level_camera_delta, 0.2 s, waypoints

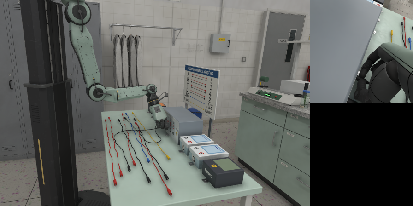R 76 494 1250, 21 95 23, 24 17 -96, 0, tips 21 43 128, 26 66 131, 8 54 75, -13 52 67. Base. Camera 528, 1 25 97, 100 -3 0

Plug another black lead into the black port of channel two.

R509498504500500499500t504515492i502485491m500500500r500500500 B500500500
